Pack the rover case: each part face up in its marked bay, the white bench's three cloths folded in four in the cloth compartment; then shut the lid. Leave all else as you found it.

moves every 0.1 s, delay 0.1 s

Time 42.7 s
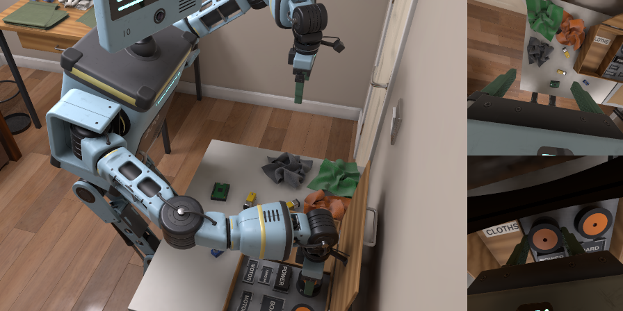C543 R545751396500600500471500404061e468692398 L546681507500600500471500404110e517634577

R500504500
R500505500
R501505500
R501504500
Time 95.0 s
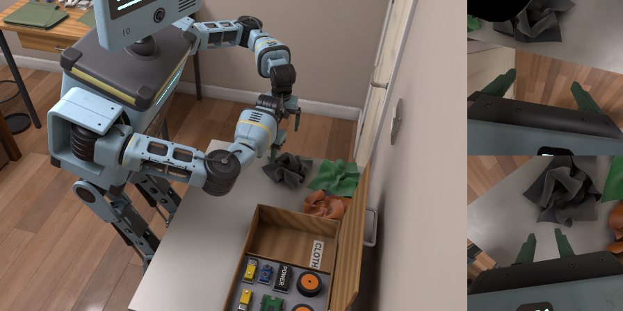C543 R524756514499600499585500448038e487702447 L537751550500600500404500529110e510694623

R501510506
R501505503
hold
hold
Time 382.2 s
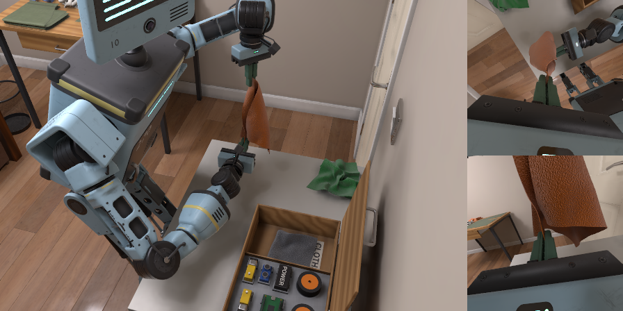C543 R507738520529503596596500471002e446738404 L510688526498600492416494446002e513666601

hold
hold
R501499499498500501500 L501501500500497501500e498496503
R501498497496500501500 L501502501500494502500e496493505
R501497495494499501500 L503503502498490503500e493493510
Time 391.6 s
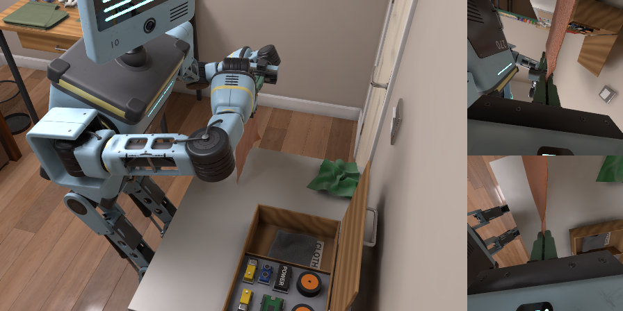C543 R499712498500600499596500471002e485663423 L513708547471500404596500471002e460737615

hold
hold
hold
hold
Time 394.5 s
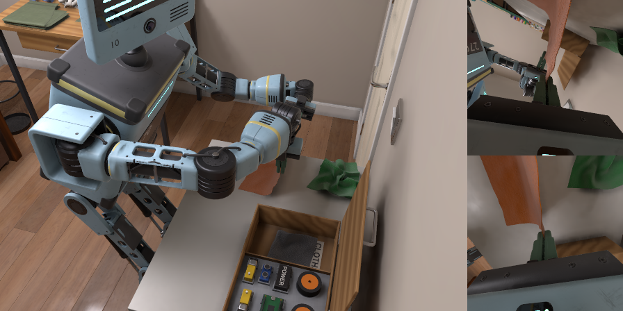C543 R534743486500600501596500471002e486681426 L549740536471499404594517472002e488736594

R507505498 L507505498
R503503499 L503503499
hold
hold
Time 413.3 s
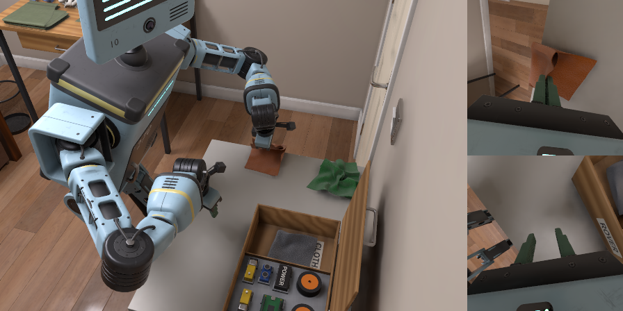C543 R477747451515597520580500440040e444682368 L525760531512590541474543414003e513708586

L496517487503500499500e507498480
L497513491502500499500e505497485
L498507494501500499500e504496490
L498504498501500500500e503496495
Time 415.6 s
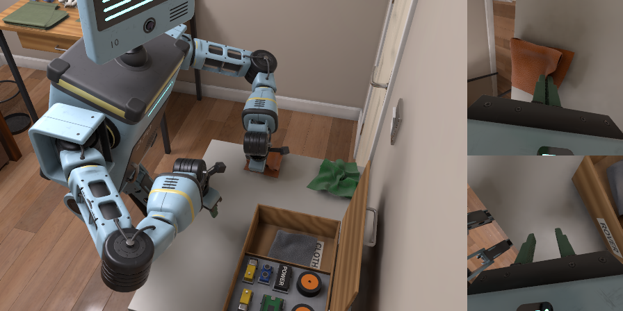C543 R477747451515597520580500440040e444682368 L521770521514588545474547416003e520700570

hold
hold
L500501500
hold
Le501498498
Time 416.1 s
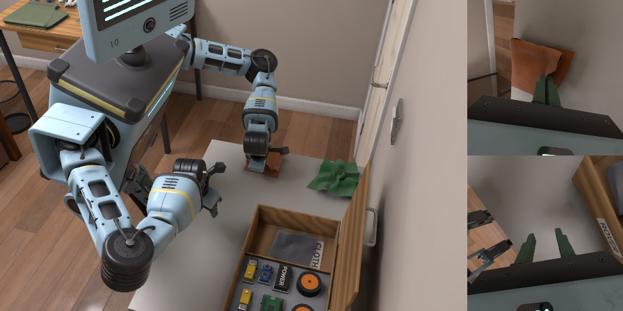C543 R477747451515597520580500440040e444682368 L521770521514588545474547416003e520700570

L500501500e502495497
L500502500e503493497
L500503500e502493497
L500503500
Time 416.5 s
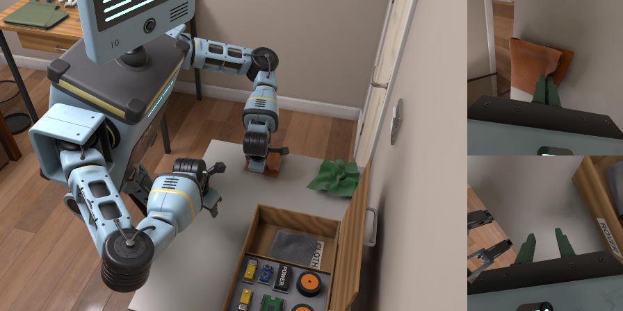C543 R477747451515597520580500440040e444682368 L521771521514588545474547416003e521697568

L500504500
L500505501
L500504501
L500504500
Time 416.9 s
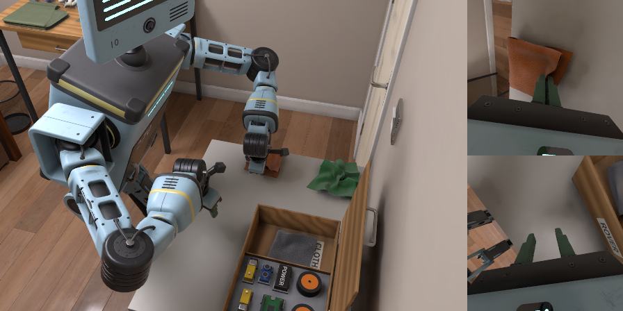C543 R477747451515597520580500440040e444682368 L520772521514588545474547416003e521697568

L501504500
L500500500
hold
hold
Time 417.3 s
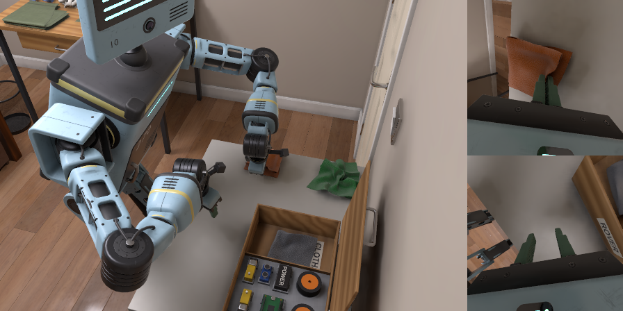C543 R477747451515597520580500440040e444682368 L520772521514588545474547416003e521697568

hold
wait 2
L501501502
L502501504
L502501506
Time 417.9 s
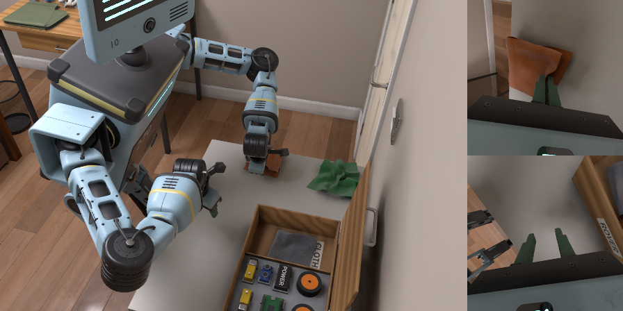C543 R477747451515597520580500440040e444682368 L521772521514588545474547416003e521697569

L503501508
L503501510
L503501511
L503501511
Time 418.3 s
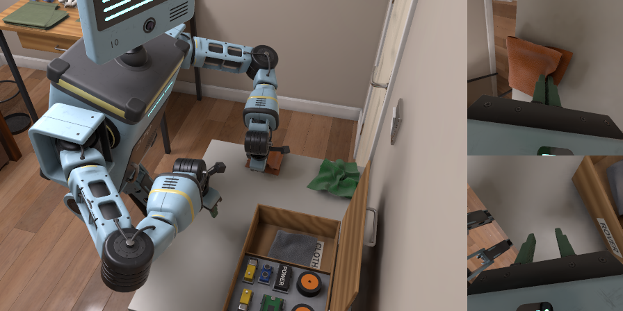C543 R477747451515597520580500440040e444682368 L522772525514588545474547416003e521697572

L503501510
L503501510
L503502509
L502502506
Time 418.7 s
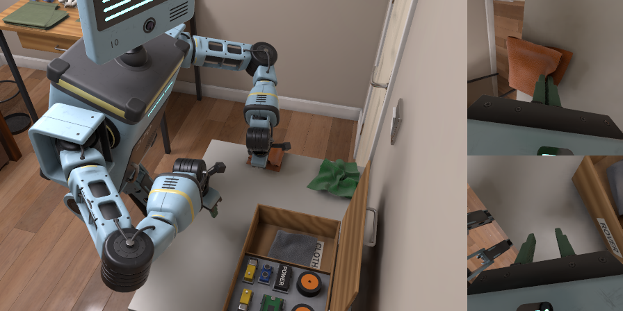C543 R477747451515597520580500440040e444682368 L523772529514588545474547416003e520696576

L501501504
hold
hold
hold
L500500501500500500511
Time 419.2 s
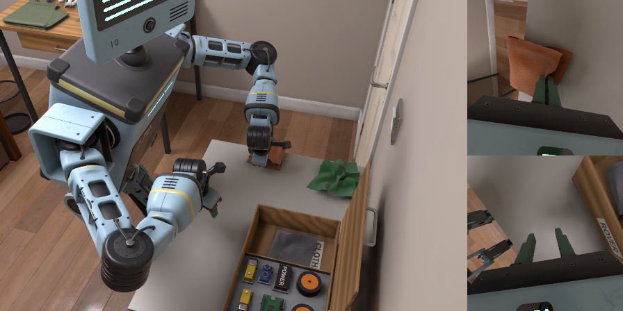C543 R477747451515597520580500440040e444682368 L523772530514588545474547416003e520696577

L500499501
L500498499
L499497497
L499497494500499500500
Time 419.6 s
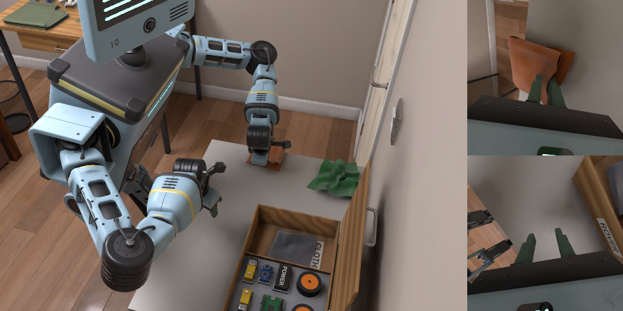C543 R477747451515597520580500440040e444682368 L523771529514588545474547416014e520696577

L498497491
L496497489499500500500
L496496488498500501500
L497492489495500502500
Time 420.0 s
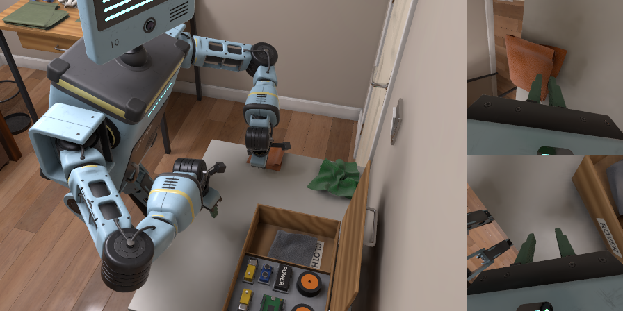C543 R477747451515597520580500440040e444682368 L522769525513589544475546415014e521696573

L498488492491500502516e500492510
L499486498488500503500e498488522
L501486504486500504500
L503488509485500504500
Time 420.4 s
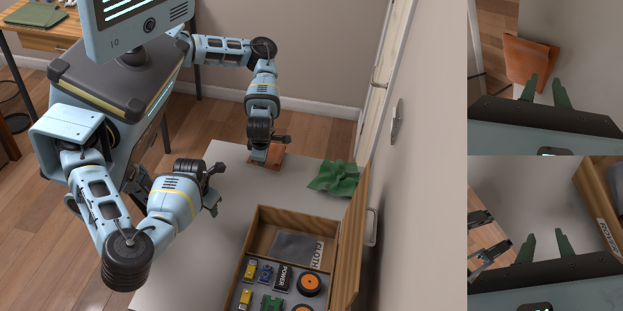C543 R477747451515597520580500440040e444682368 L521764523509596528473529408030e520692583

L503490511485500505500
L503490512485500505500
L504490512485500504500
L504490512485500504500
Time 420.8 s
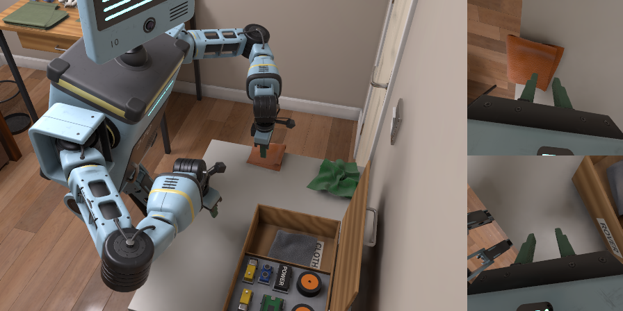C543 R477747451515597520580500440040e444682368 L523759528502600505472506404030e513689601

L503490512485501505500
L504491513485501505500
L504494513485500504526
L504498513485499504500
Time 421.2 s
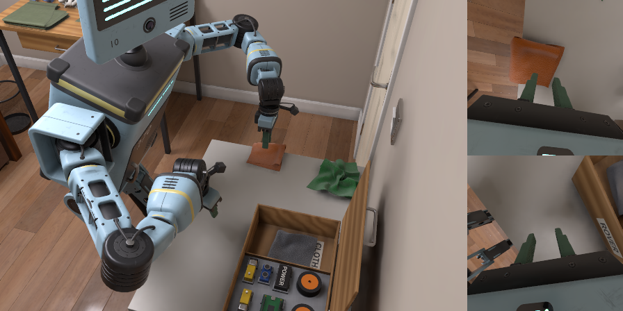C543 R477747451515597520580500440040e444682368 L524755534494598482472482406037e503688615

L504501513485500504500
L504503513485500505500
L504503512484500505500
L504503513484500504500
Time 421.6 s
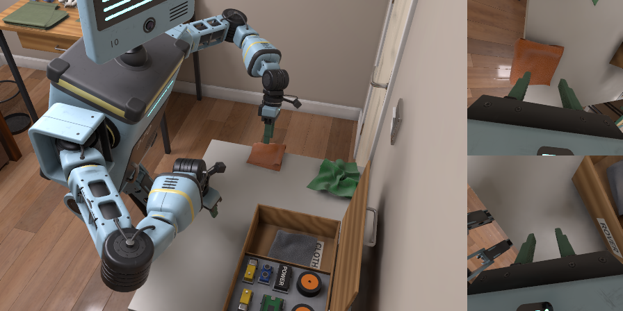C543 R477747451515597520580500440040e444682368 L526756539487591460474458413056e493687625

L504503514485500504500
L504503514485500504500
L504503513485500504500
L504502514485500504500
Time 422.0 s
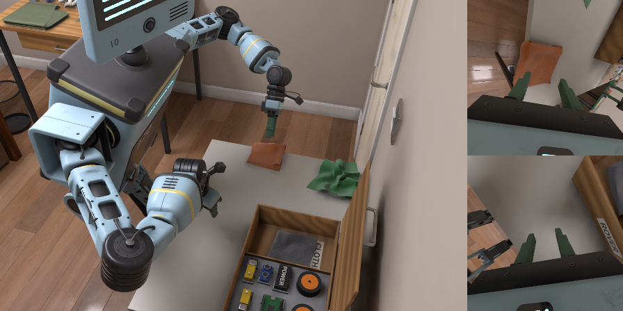C543 R477747451515597520580500440040e444682368 L528757545482578440478437425056e487688630

L504502514485500504500
L503503513485500504500
L504503512485501504508
L503506511485501505500
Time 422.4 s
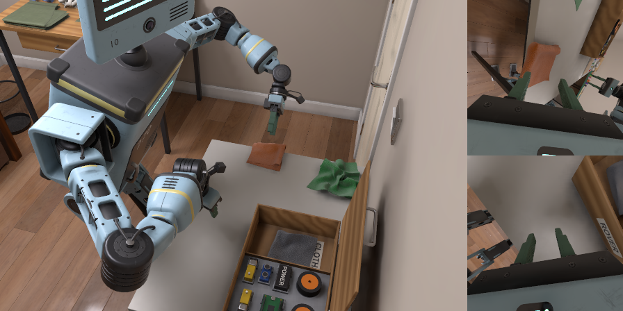C543 R477747451515597520580500440040e444682368 L530759551477561424483421441062e484690631

L503509510485500505500e506511494
L502512508485500504500
L503513507485500504500
L502514507485500504500e504527488
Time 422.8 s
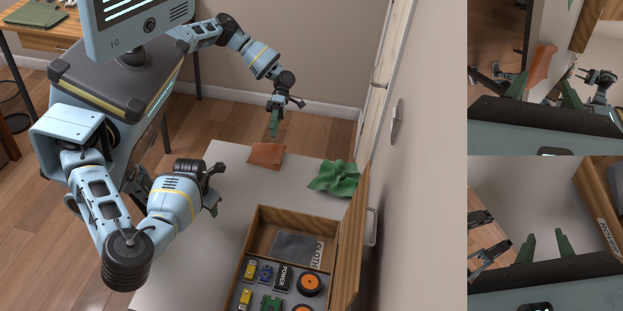C543 R477747451515597520580500440040e444682368 L531763555473540412489408461064e487697627

L503513507485500504500e503531486
L502514508485500504500e503534483
L502515507485500504500e502537478
L501516504485500504500e503538473
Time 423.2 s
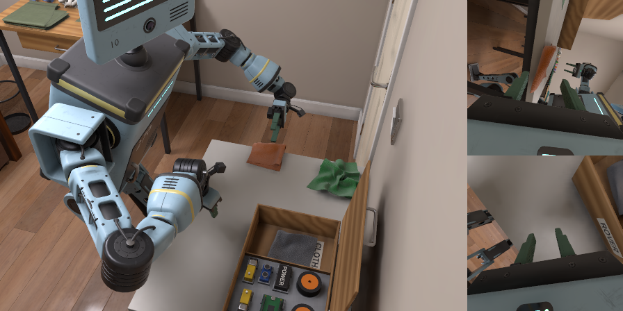C543 R477747451515597520580500440040e444682368 L532769559472517406495401484064e488712620

L500517501487500504500e504536470
L500514499491500503500e504528474
L499509499494500502500e503518481
L499504499497500501500e501510489
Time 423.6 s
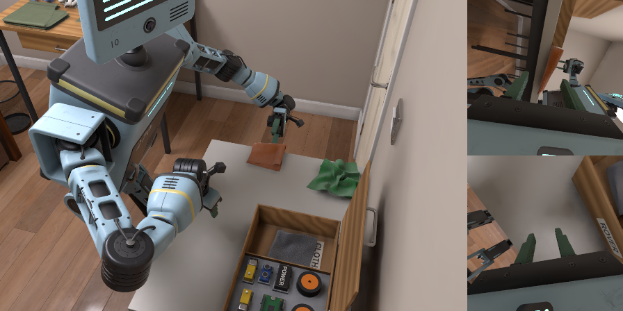C543 R478747451515597520580500440040e444682368 L532775559472502404499400498064e489722610

L499502499e500505496
Le500502499
hold
hold
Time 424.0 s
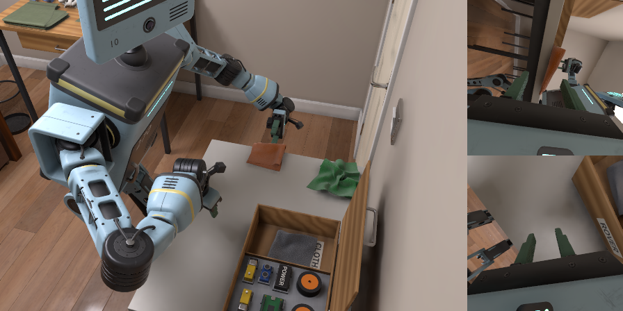C543 R477747451515597520580500440040e444682368 L532776559472500404500400500064e489725607

hold
L500499496500500500496
L499498492
L498497487e494503505
L497496483500501500496e491505504
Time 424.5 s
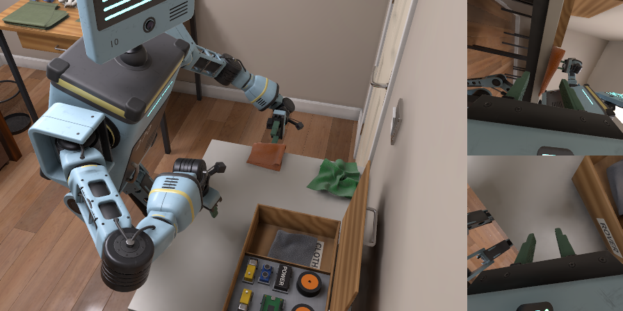C543 R477747451515597520580500440040e444682368 L532775556472500404500400500060e488726609

L496497483e492505503
L497498485e493505501
L497499487e494505500
L497500489e495505500
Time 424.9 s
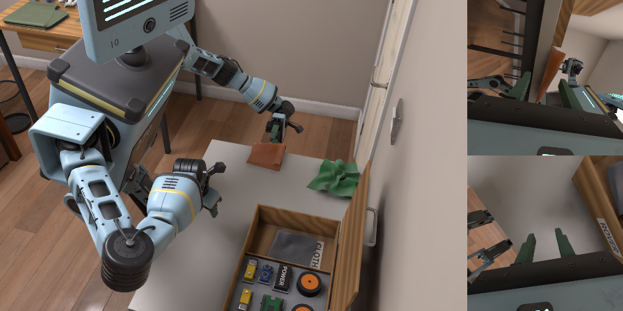C543 R477747451515597520580500440040e444682368 L530774549471500404500400500056e485728609

L498500492e496504499
L499500495e497504499
Le497503499
hold
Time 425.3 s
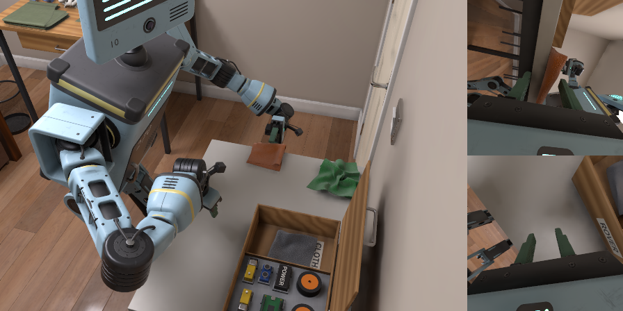C543 R477747451515597520580500440040e444682368 L529774546471500404500400500056e483730609

hold
hold
L500500500500500500484
L500500500500499500468e496504499
L500499500e495505499
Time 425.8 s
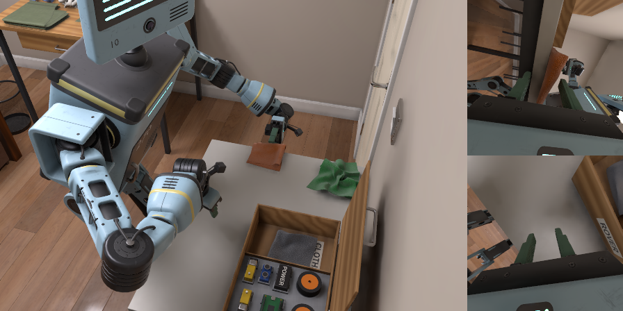C543 R477747451515597520580500440040e444682368 L529774546471500404500400500045e482730609

Le497504498
hold
hold
hold
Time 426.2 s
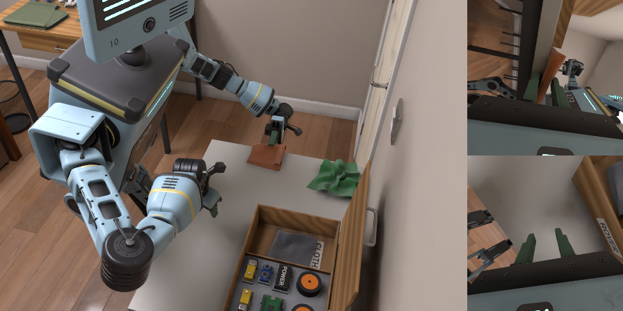C543 R477747451515597520580500440040e444682368 L529774546472500404500400500024e481731608

L500500500500500500488
L500499500
L500499500500500500496
Le498503499
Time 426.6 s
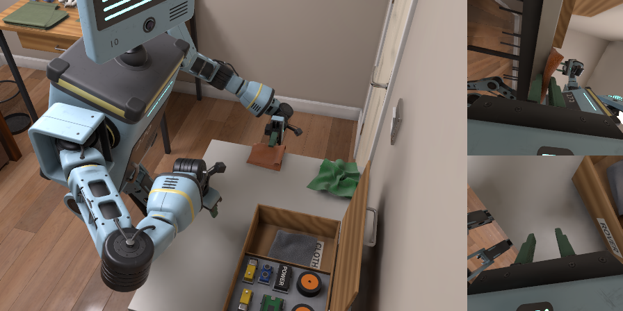C543 R477747451515597520580500440040e444682368 L529773546471500404500400500013e481731609

L500500500500500500493
L500500500500500500493
hold
hold
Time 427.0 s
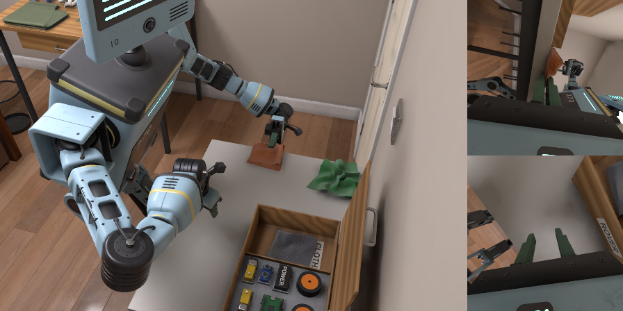C543 R477747451515597520580500440040e444682368 L529773546472500404500400500005e481732608

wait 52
L500499500
L500498500501500500500
L500495500
L499493500502501500500e496498506
L499490499504501499500e493498508
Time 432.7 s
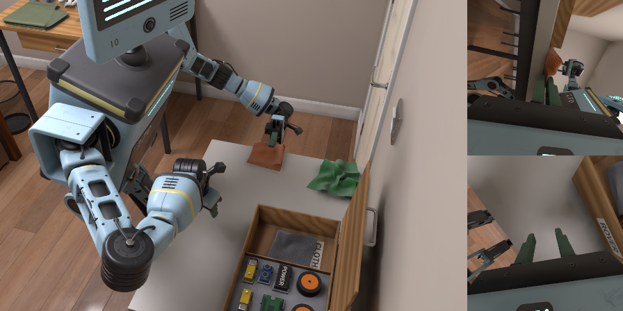C543 R477747451515597520580500440040e444682368 L529772546471501404500400499005e480731610

L499487498505500498500
L499484497506500498500
L499482496508500498500
L499480495508500498500
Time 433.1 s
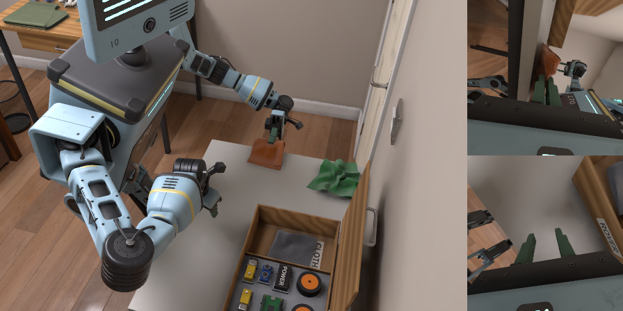C543 R477747451515597520580500440040e444682368 L529766545471510405497401490005e477726617

L499479495508500497500
L498478493509500497500
L497477491509500498500
L496477488509500498500
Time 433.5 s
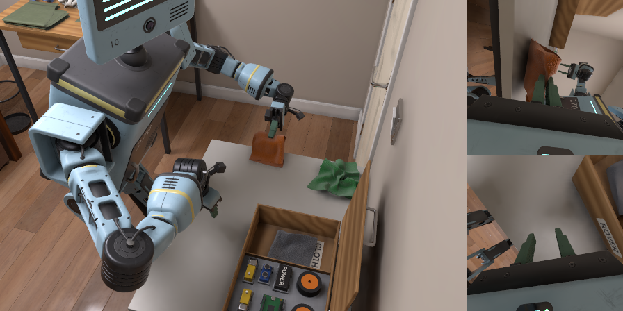C543 R477747451515597520580500440040e444682368 L528756542472525407493403476005e477718624

L496476486509500497500
L495475485509500497500
L495475485509500497500
L496476486509500497500
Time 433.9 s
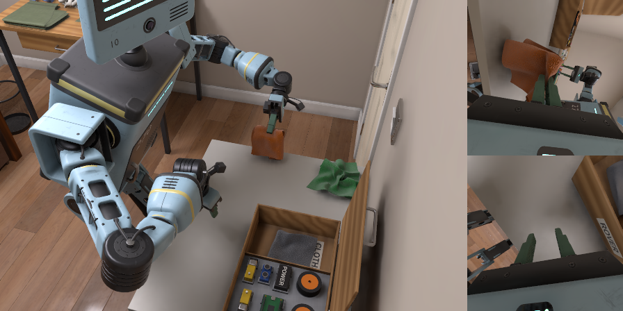C543 R477747451515597520580500440040e444682368 L526746536473539412489408463005e479710627

L496479488508500498500
L497484491506500499500e507488502
L498490494504500499500
L500495497
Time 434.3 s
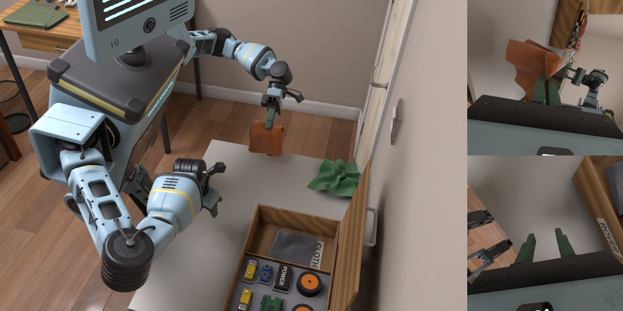C543 R477747451515597520580500440040e444682368 L524738531474549417486413453005e481705628

L500498499
hold
hold
hold
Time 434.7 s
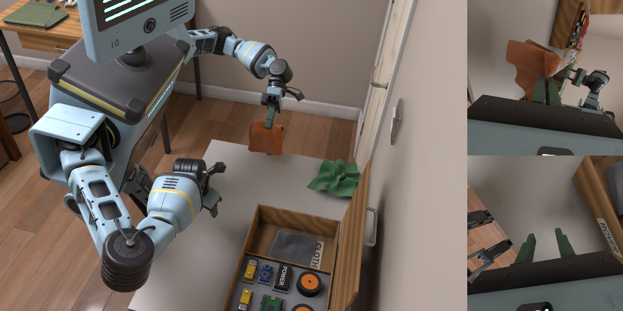C543 R477747451515597520580500440040e444682368 L524737530475550417486413452005e482705628

hold
hold
hold
hold
L500498495
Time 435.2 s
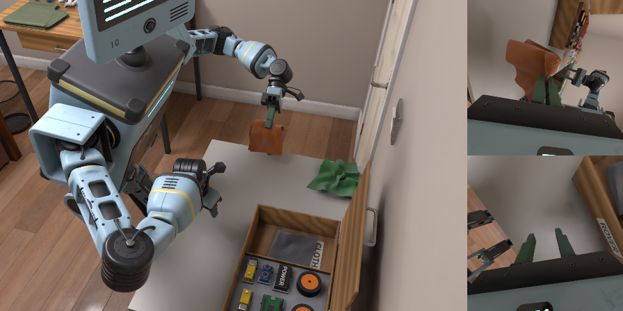C543 R477747451515597520580500440040e444682368 L524737531475550417486413452005e482705628

L501494489501500500500
L501490481502500499500
L501486474502500499500
L502484469502500499500
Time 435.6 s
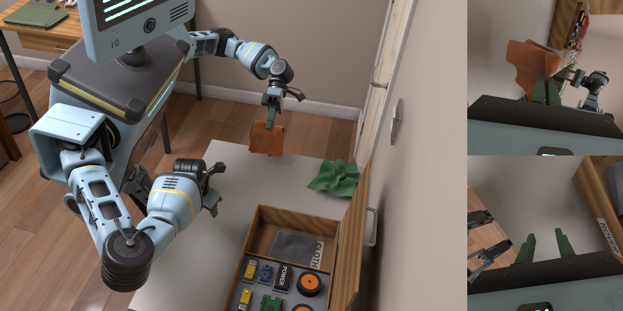C543 R477747451515597520580500440040e444682368 L525733524475551418485414451005e486707624

L502483467503500499500
L502482467503500499500
L502482468503499499500
L503485468502497499500
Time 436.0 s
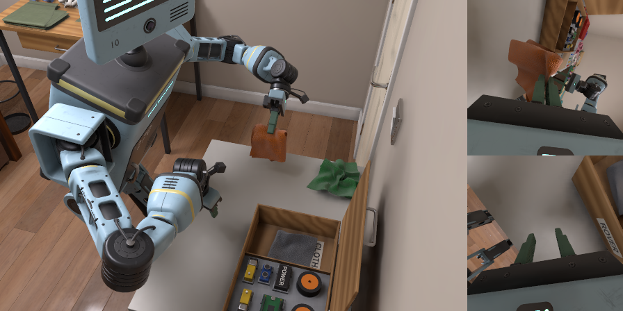C543 R477747451515597520580500440040e444682368 L526726510476555420484417447005e496710614

L504488469502495500500
L505491471502491500500
L506495472501487500500
L507498473501485500500
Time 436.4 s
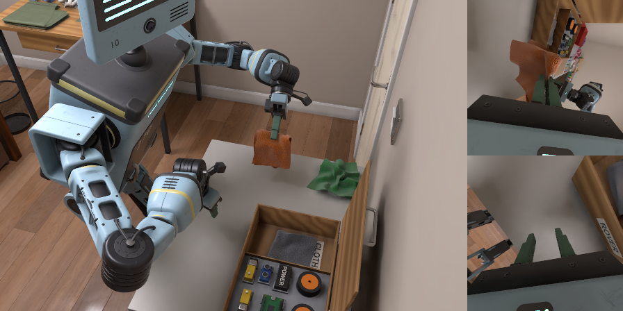C543 R478747451515597520580500440040e444682368 L527721496485558420489419443005e502711605

L508498473501485500500
L508498473500485500500
L508498474500484500500
L507498474501484500500e511501478
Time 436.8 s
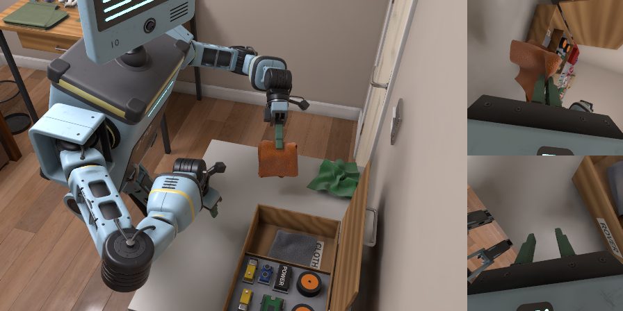C543 R477747451515597520580500440040e444682368 L531721484503559420503419441005e507712597

L507499474501484500500
L507499474501484500500
L508499474501484500500
L508498475501484500500
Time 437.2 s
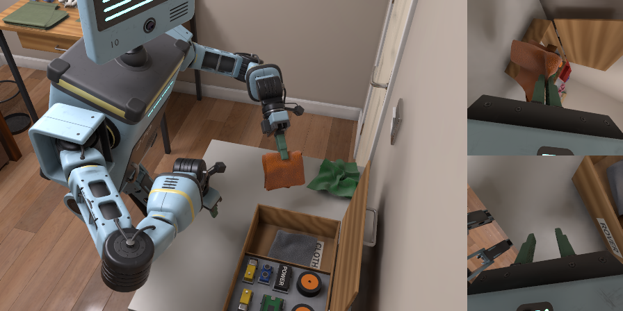C543 R477747451515597520580500440040e444682368 L533720474520560423515420442005e510714587

L508499476501484500500
L508500476501484500500
L508500476500484501500
L508500476500484501500
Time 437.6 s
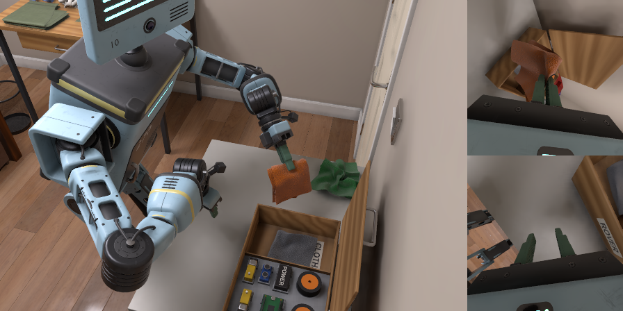C543 R477747451515597520580500440040e444682368 L537720461540562432531421447004e513717567

L508501476501485500500e501499462
L509502476501485500500e500497463
L509502477500484501500e498497462
L508502478500484501500
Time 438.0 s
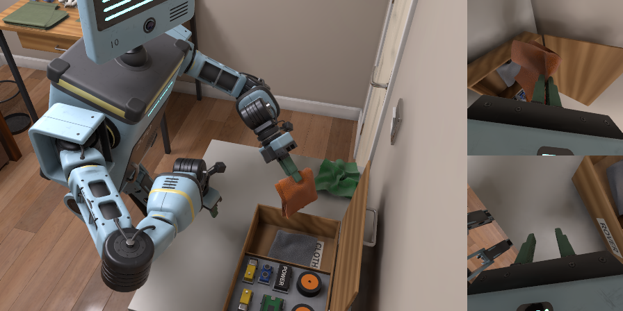C543 R477747451515597520580500440040e444682368 L541720451554563444544422455004e513716550

L508502477501485500500
L508502477501485500500
L507501477500484500500
L507502478500484500500
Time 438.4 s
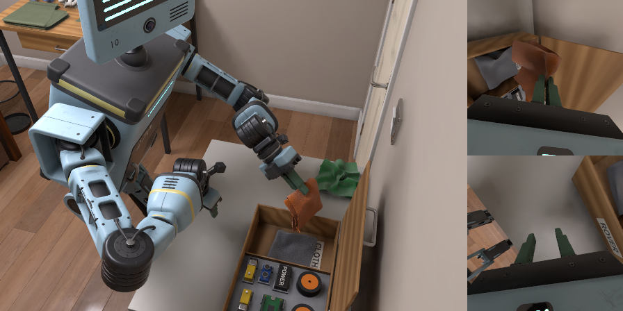C543 R477747451515597520580500440040e444682368 L545721440565564459554423466004e509714533

L507502479500485501500
L506503482500488501500e490487469
L506506485501491501500e491488476
L506508489501494501500e493493483
